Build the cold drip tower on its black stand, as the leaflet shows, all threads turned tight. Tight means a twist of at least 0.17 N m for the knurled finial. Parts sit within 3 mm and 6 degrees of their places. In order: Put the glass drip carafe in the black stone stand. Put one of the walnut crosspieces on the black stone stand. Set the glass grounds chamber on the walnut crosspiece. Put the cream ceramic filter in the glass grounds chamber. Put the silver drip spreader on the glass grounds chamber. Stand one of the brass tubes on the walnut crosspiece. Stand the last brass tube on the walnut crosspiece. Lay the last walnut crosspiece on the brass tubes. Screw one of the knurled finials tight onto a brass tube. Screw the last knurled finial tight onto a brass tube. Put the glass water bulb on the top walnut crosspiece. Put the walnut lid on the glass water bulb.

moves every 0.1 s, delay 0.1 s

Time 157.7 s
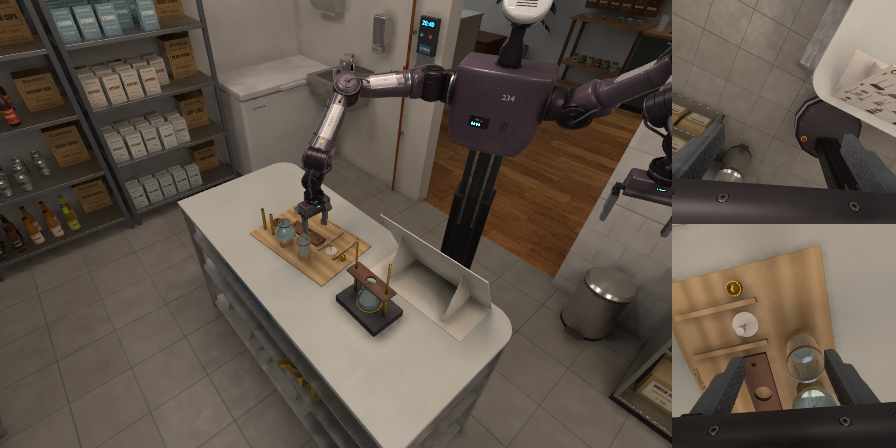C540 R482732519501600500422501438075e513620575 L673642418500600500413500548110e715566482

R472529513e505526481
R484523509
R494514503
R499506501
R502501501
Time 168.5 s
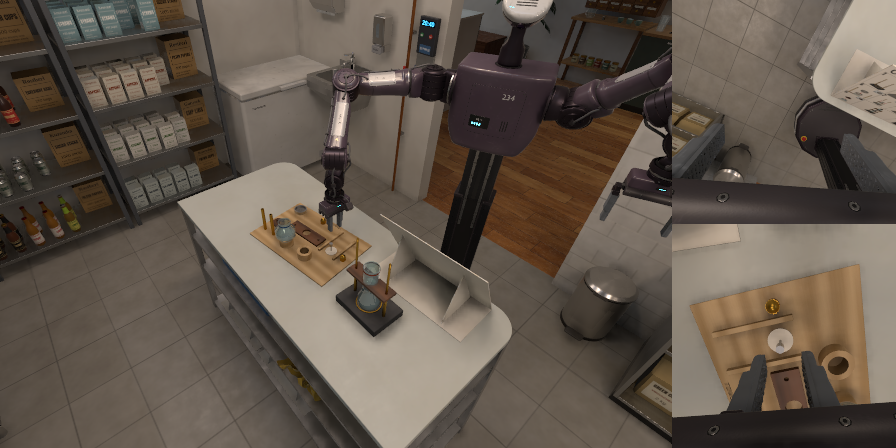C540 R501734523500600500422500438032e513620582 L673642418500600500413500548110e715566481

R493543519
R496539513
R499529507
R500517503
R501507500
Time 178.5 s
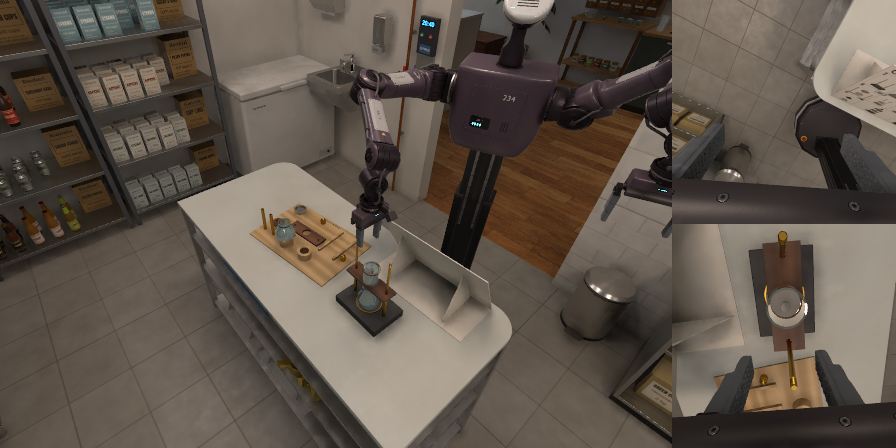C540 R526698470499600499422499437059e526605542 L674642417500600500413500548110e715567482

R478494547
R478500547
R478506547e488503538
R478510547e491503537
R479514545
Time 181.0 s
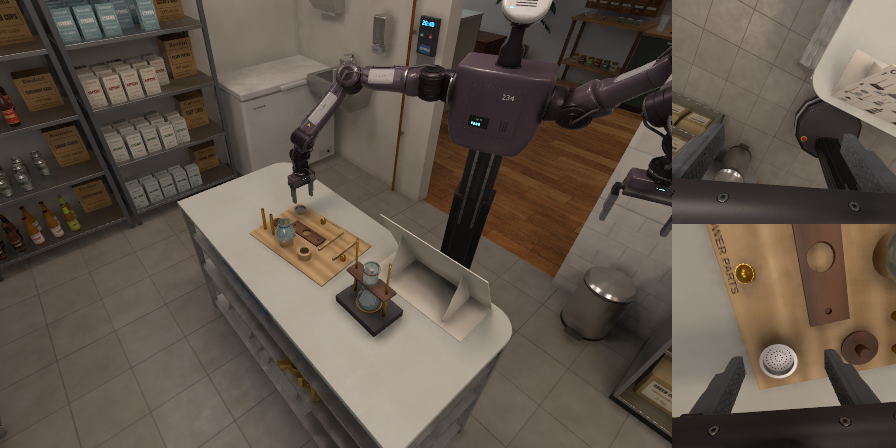C540 R468744585500600500423500437075e518624609 L673642418500600500413500549110e715567481

R492534519
R497526510
R500516503
R502507500
hold
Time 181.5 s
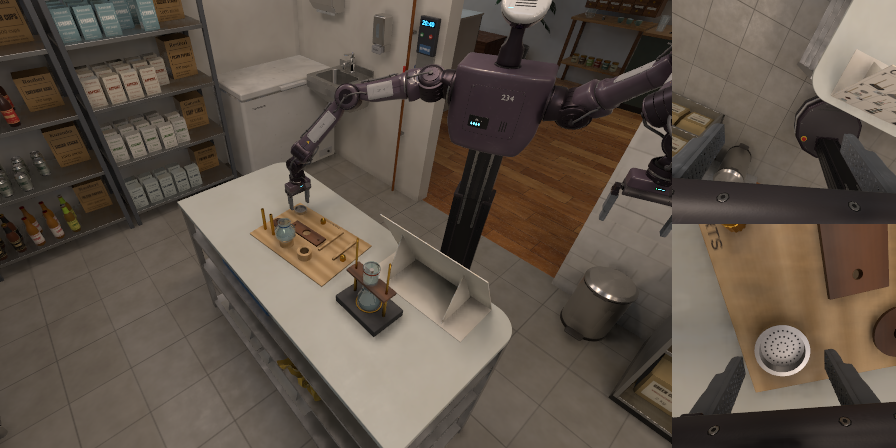C540 R462762596501600500422500437075e517637599 L673642418500600500413500549110e715567481

hold
hold
hold
hold
hold
R502498498
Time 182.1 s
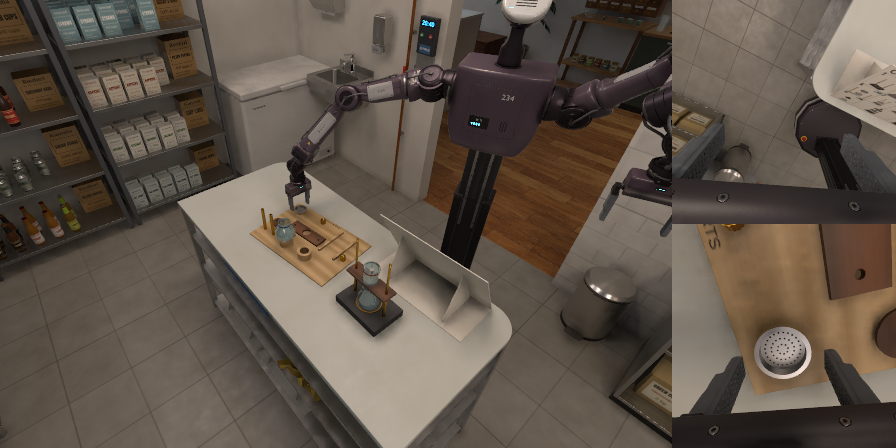C540 R462763596500600500422500437075e517637599 L673642418500600500413500548110e715567481

hold
hold
R502505500
R503511501
R502512501
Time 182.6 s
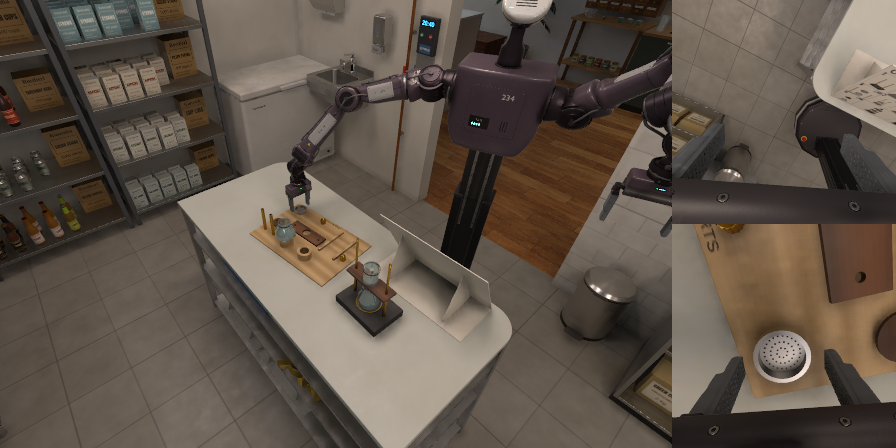C540 R463764595500600500422500437075e517638598 L673642418500600500413500548110e715567481

R501511500
R502507501
hold
hold
R502498500500500500471
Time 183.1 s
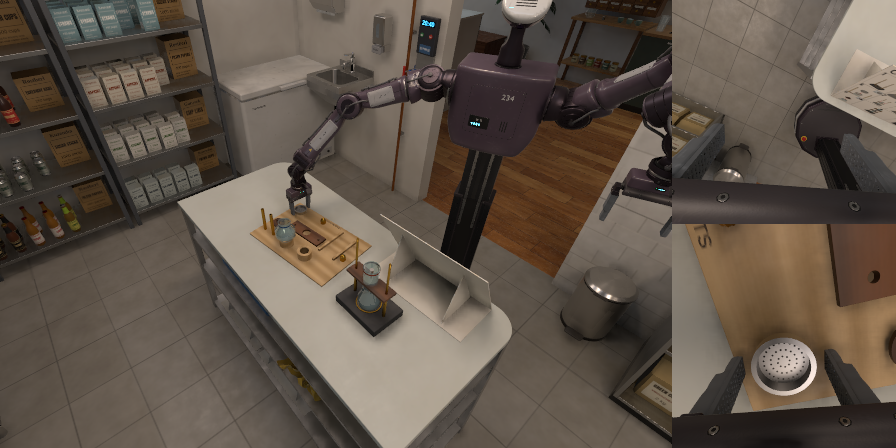C540 R463769595500600500422500437075e518643596 L673642418500600500413500549110e715567481

hold
hold
hold
hold
hold
hold
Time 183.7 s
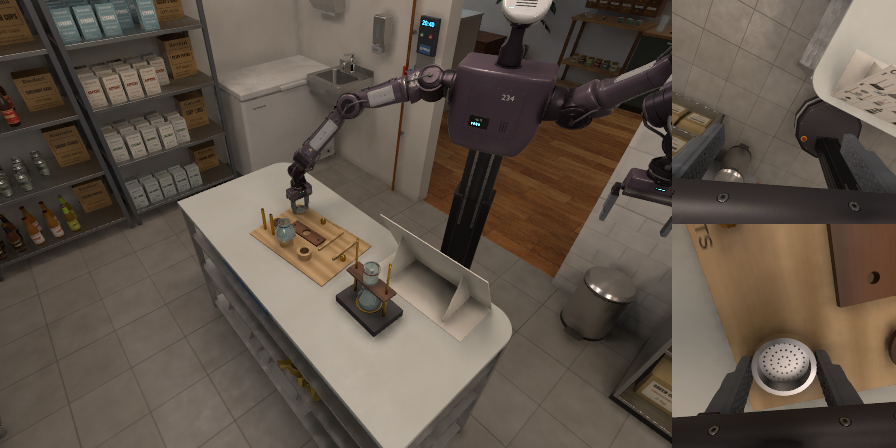C540 R463769595500600500422500437057e518643596 L673642418500600500413500548110e715567481

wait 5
R501493501
R502486500
R503478497
R505472493
R508469484500501500500
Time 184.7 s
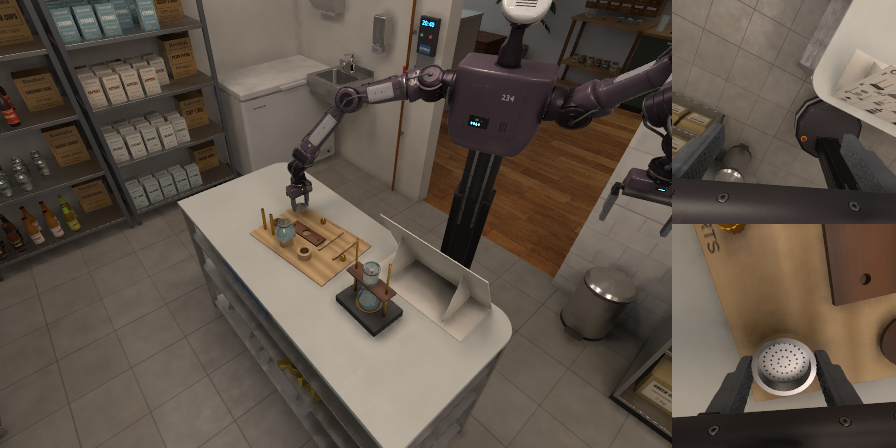C540 R463763595500600500422500437057e517637599 L673642418500600500413500548110e715567481

R511468473500502500500
R514471465
R516476460500502500500
R517484456
R517490455500501500500
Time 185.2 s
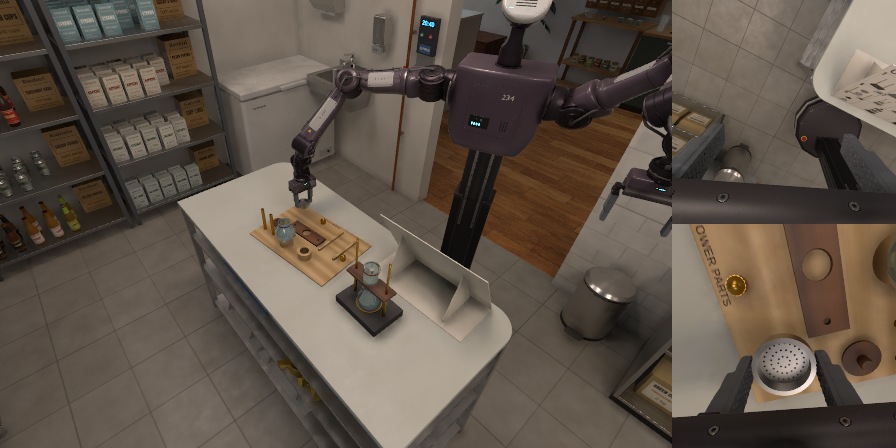C540 R469748579500600500420499440057e517626607 L673642418500600500413500548110e715567481

R517495457
R515497462
R512498474
R508498485
R504499493
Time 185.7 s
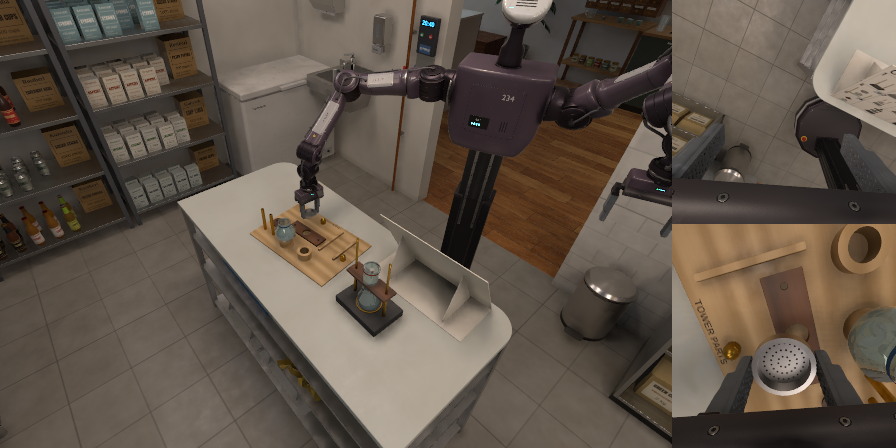C540 R477745559500600500420500440057e516627601 L673642418500600500413500549110e715567481

hold
R501499501
hold
B500500501
B497496509
B493490524
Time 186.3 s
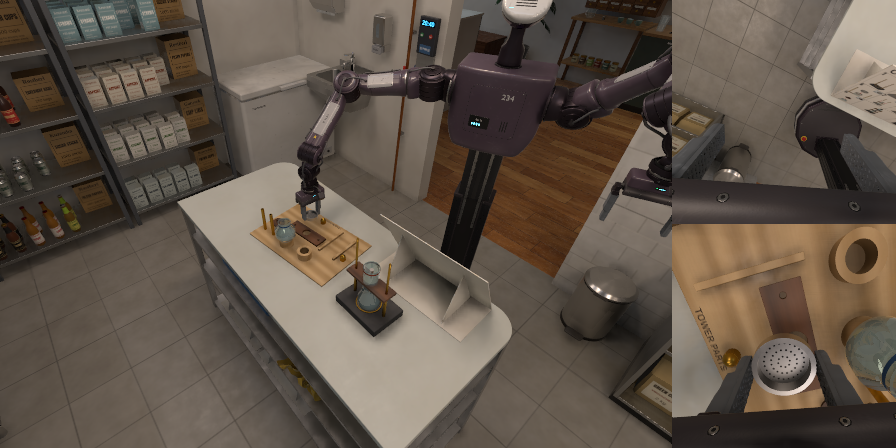C540 R478745556500600500420500440057e515627599 L673642418500600500413500548110e715567482

B488482540
B484476552
B482472561
B481470565
B481470565
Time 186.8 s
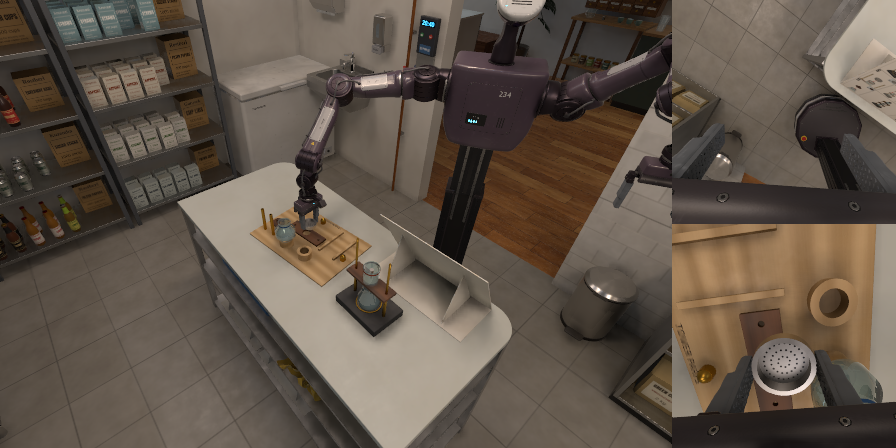C540 R477745540500600500431499428057e506627589 L692642435500600500406500534110e723567505

B482472561
B485476553
B489482541
B493489525
B497496510
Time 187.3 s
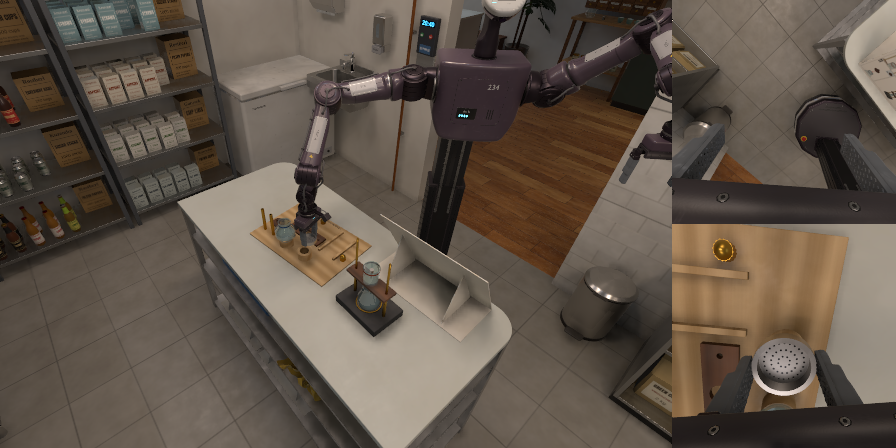C540 R478745520500600500447500415057e497627572 L710642461500600500401500514110e726567537

hold
hold
hold
hold
hold
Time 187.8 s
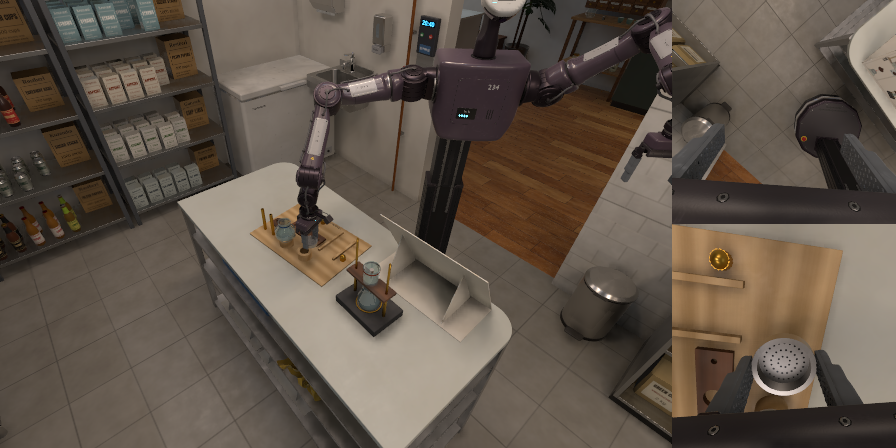C540 R479745516500600500449500414057e496627571 L713643464500600500401500511110e726567539

hold
hold
hold
R502498500
R504493498
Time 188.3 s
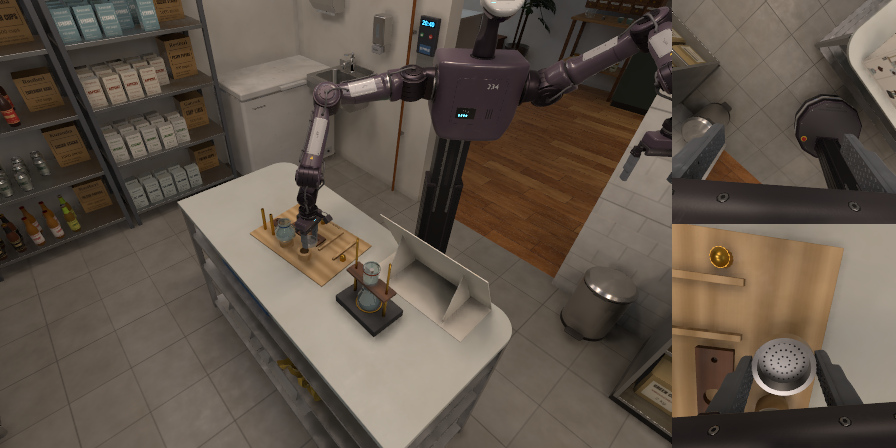C540 R478745516500600500449500414057e496627571 L712642465500600500401500511110e726567540

R506486494
R512476488
R517466482
R520460478
R521458476
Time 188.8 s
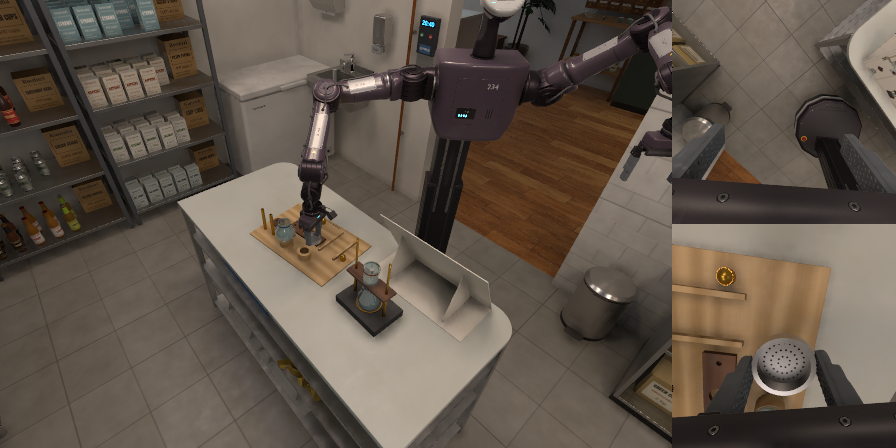C540 R483735511500600499449499414057e496624572 L712642465500600500401500511110e726567540

R522457475
R523457475
R524458476
R524459476e504489479
R526461474e507484474
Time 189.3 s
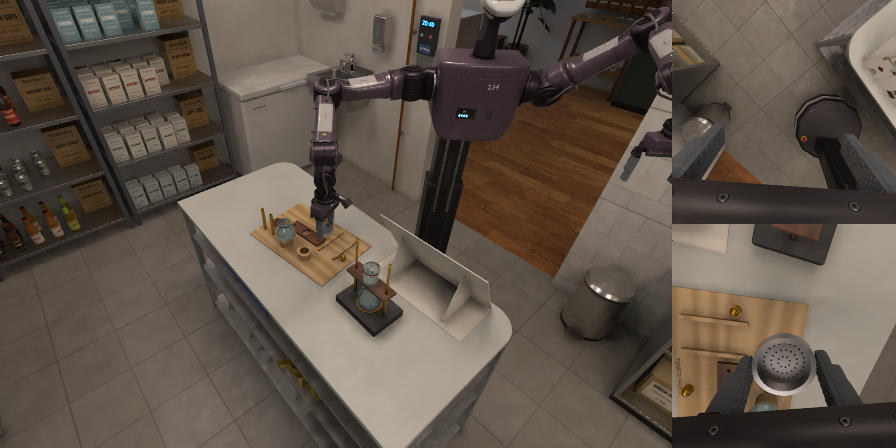C540 R494714498500600500449499414057e496621568 L712642465500600500401500511110e726567540

R528463472e510481469
R531469470e514478464
R534476468500501500500e518475462
R536484465e523475460
R536492464e527483458
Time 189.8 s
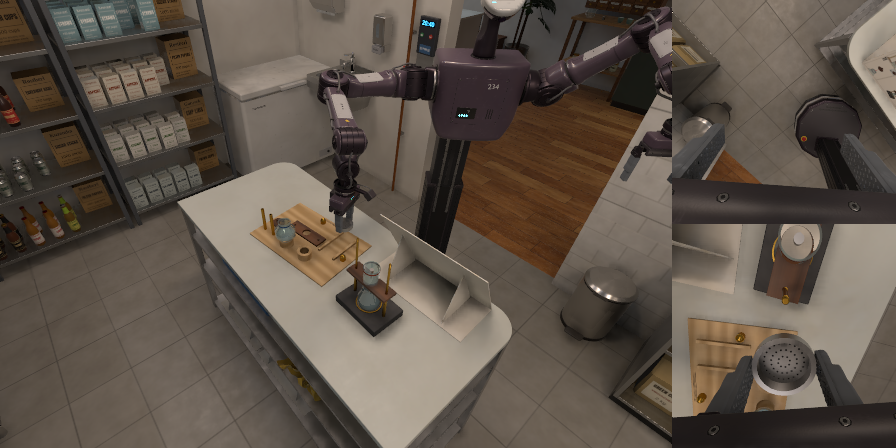C540 R511694480500600500449500414057e502609552 L712642465500600500401500511110e726567540

R534504467
R530516472500500499500
R523526478
R517533484
R510537492
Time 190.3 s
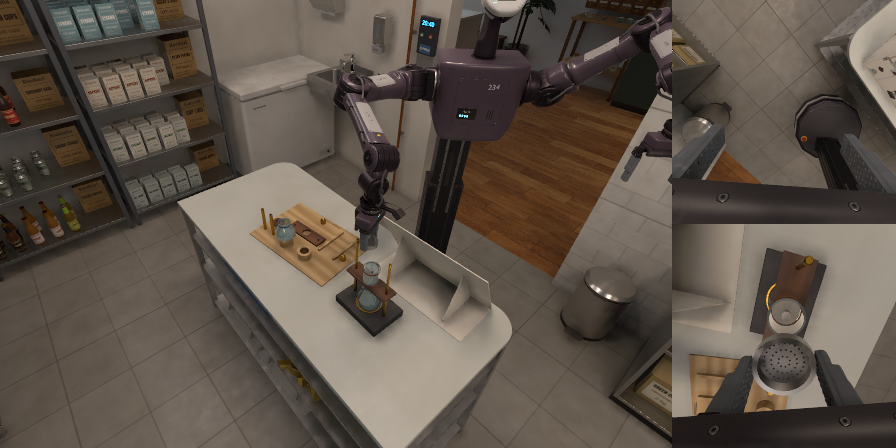C540 R529699463500600501448501414057e516608533 L713642465500600500401500511110e726567540

R505535497
R501525500
R500513501
R500506502
R500502502
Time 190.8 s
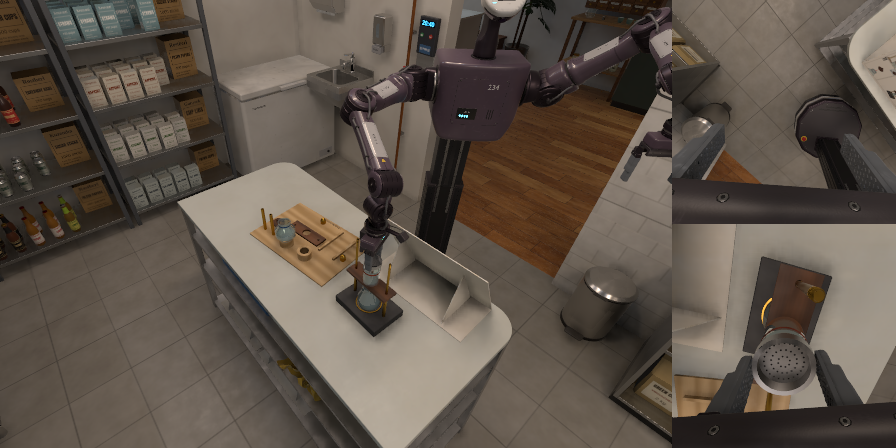C540 R532715460500600500448500414057e520616528 L713642465500600500401500511110e726567540

hold
hold
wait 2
R499499503
R498499503
hold
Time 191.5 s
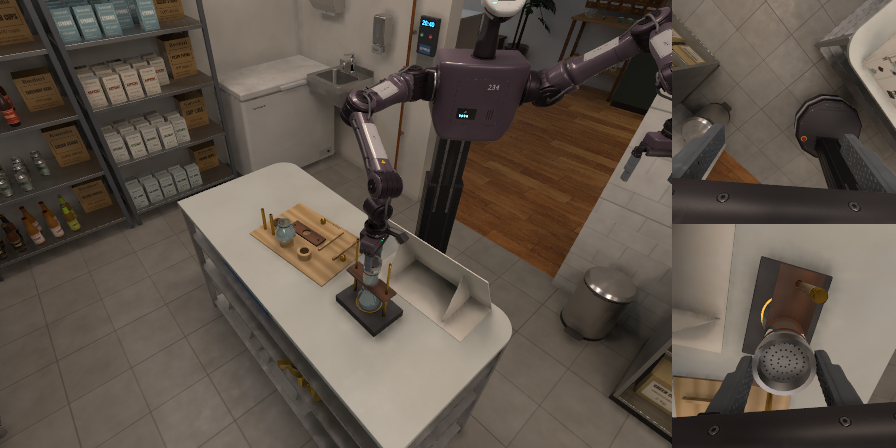C540 R532716460500600500448500414057e520617528 L713642465500600500401500511110e726567540

hold
hold
R500503502
R500507502
R500509502
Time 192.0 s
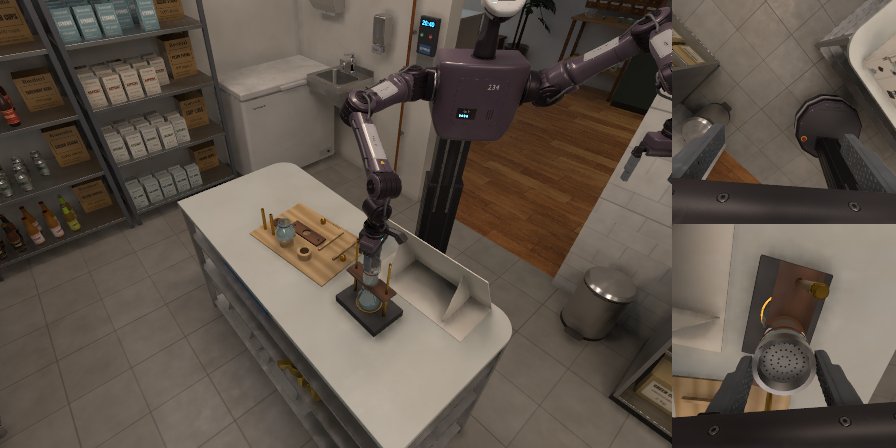C540 R531717460500600500448500414057e520617528 L713642465500600500401500511110e726567540

R500507501
R500504502
hold
hold
R500500502500500500514
hold
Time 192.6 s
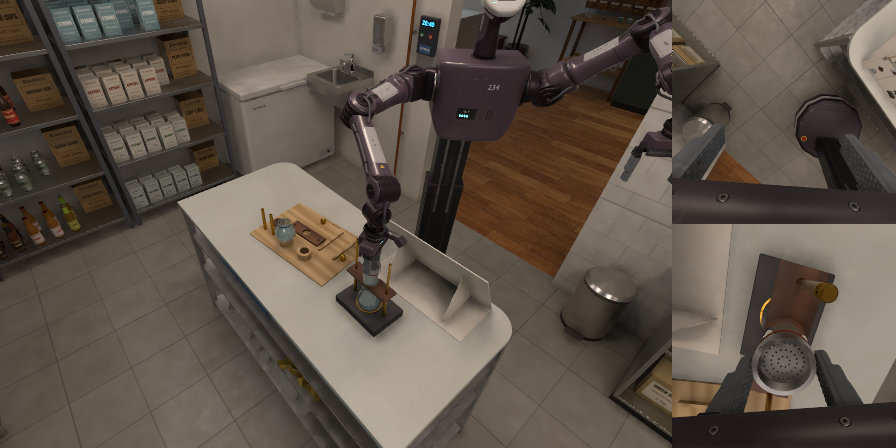C540 R531720460500600500448500414057e520619527 L713642465500600500401500511110e726567540

hold
R500499501
hold
hold
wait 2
R500493502
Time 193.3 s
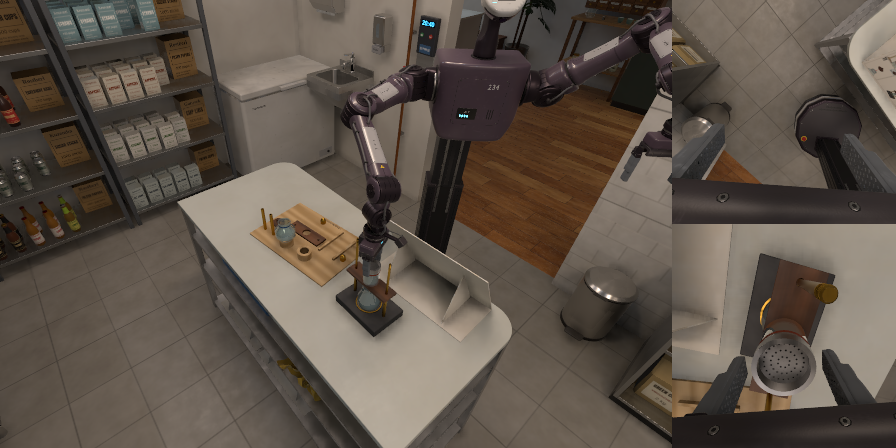C540 R531720460500600500448500414071e520619527 L713642465500600500401500511110e726567540

R500485502
R499473502
R496462504500500500460
R490460509500501500500
R482463515
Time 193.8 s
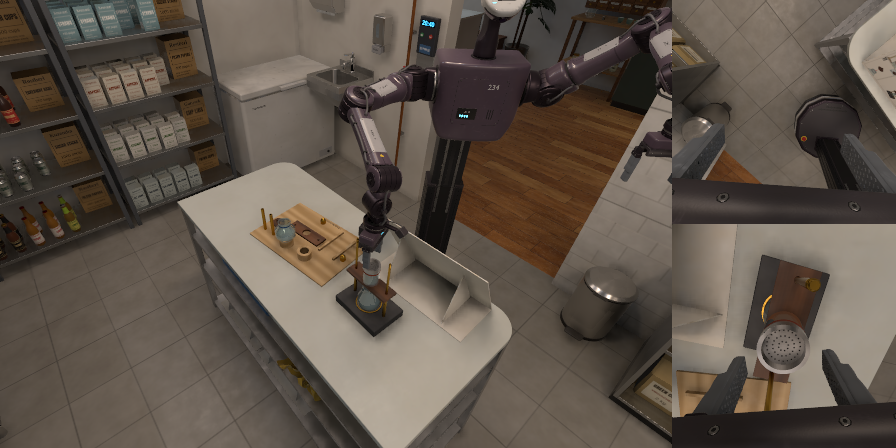C540 R531711460500600500448500414071e518614530 L713642465500600500401500511110e726567540

R474472521500503500500
R468481525500504500500e485487521
R463492528500504500500e486488522
R461501530500505500500
R462512531501505500500
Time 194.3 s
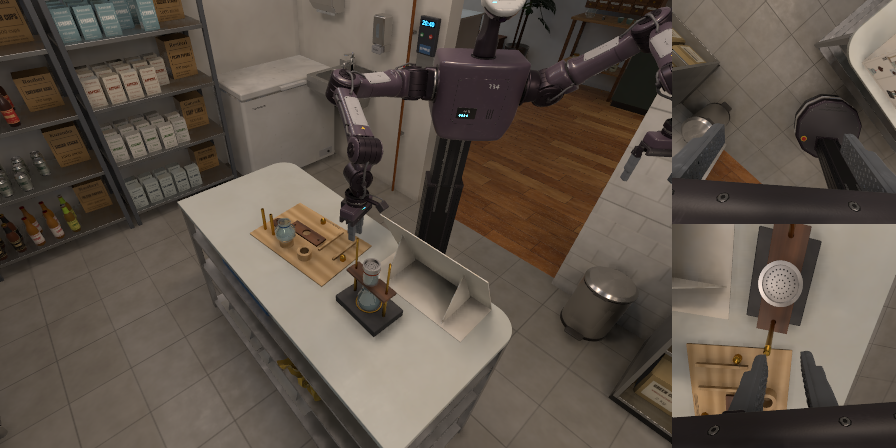C540 R515696471500600499443500418031e508606543 L713642465500600500401500511110e726567540

R464520530501505500500
R468528529500505500500
R471532528500505501500
R473532529500505501500
R473530530500505500500
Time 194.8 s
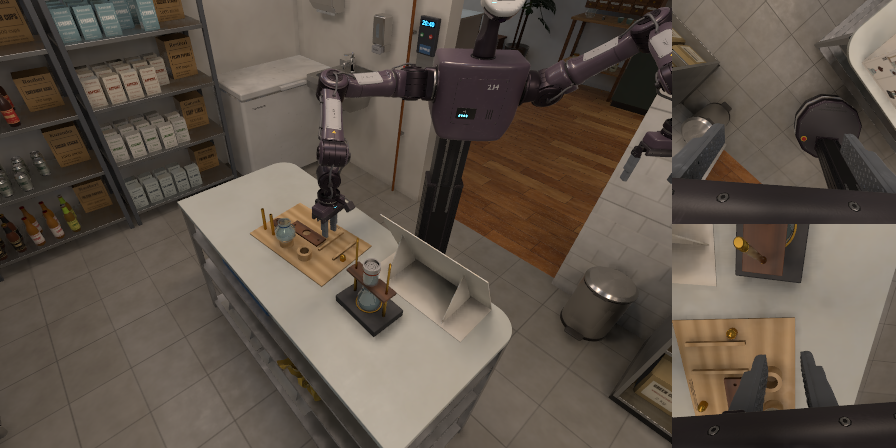C540 R496708487500600500436500424031e500612557 L712642465500600500401500511110e726567540

R472526533500505500500
R470521536499505500500
R469515538499505500500
R469510539500505501500
R468506540500505501500
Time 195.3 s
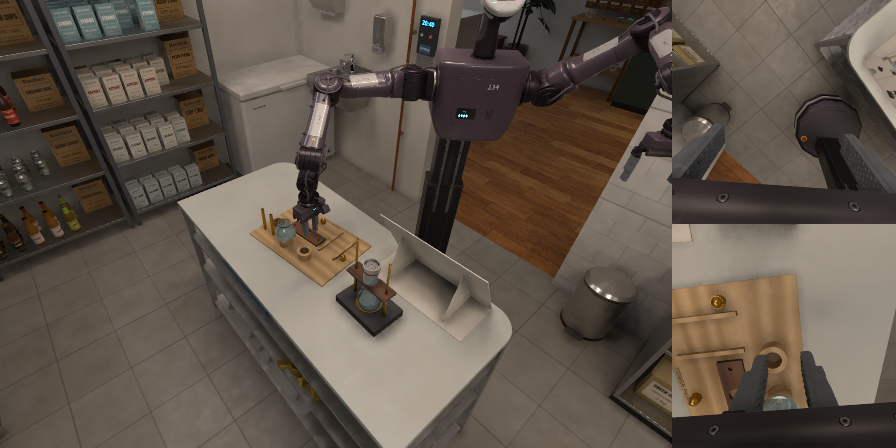C540 R479722505500600500428500430031e496618570 L712642465500600500401500511110e726567540

R468503540500505500500
R468501540500504500500
R468499540500504500500
R468499540
R469500540
